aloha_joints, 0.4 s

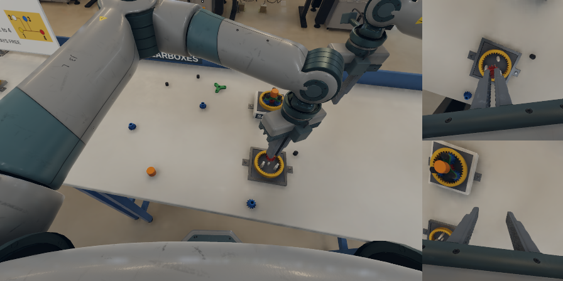R joints 94 58 -90 111 -87 92 -127, 556 -340 138, 0 0 -100, 0 -100 0, 60. L joints 93 -8 -94 106 92 -85 135, 389 -171 95, 0 1 -100, 36 -93 -1, 9. Torso joints 732. Base. Camera 125 -2 564, 54 1 -84, 2 -100 0
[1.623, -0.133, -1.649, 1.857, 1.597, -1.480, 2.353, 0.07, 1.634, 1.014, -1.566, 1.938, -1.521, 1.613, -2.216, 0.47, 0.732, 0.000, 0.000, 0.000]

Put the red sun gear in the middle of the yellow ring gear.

[1.618, -0.146, -1.653, 1.843, 1.587, -1.475, 2.352, 0.00, 1.633, 1.015, -1.566, 1.938, -1.521, 1.613, -2.217, 0.47, 0.732, 0.000, 0.000, 0.000]
